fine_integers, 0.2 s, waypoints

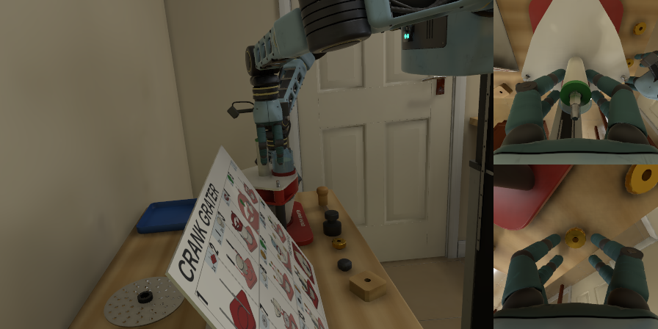R 411 -255 19, 0 0 -100, 72 -70 0, 42, tips 18 -29 131, 19 29 131, -19 28 131, -19 -29 131. L 441 -64 183, 0 0 -100, -1 -100 0, 24, tips 18 19 131, 19 -21 131, -19 -32 131, -19 33 131. Base. Camera 485 810 414, 2 -96 -27, -99 1 -10
41051,-25474,1927,-28909,-12208,60,4166,1824,-2883,13136,1857,2903,13098,-1857,2847,13064,-1857,-2852,13105,44062,-6429,18258,-31398,162,-24,2369,1822,1931,13140,1857,-2058,13146,-1857,-3247,13111,-1857,3253,13117,0,0,0

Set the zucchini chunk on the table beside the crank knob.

41051,-25462,1933,-28919,-12190,42,4212,1826,-2876,13140,1857,2924,13096,-1857,2819,13073,-1857,-2855,13086,44066,-6409,18254,-31399,157,-27,721,1832,1087,12797,1857,-742,12658,-1857,-1899,12811,-1857,1902,12816,3,7,1
